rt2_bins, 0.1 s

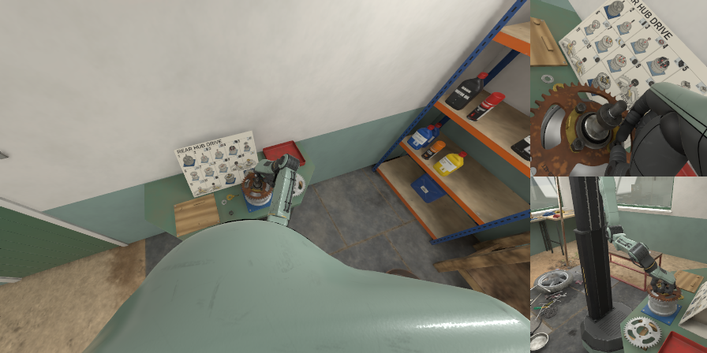R 601 -133 143, 1 -1 -100, 80 60 0, 0, tips 22 42 129, 24 69 131, 8 53 81, -14 49 73. Base. Head -14 58. Camera 97 -17 993, 52 -13 -84, -24 -97 0

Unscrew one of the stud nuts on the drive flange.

0 128 129 128 129 128 154 255 128 128 128 128 128 128 128 128 128 128 128 128 128 128 128 128 128
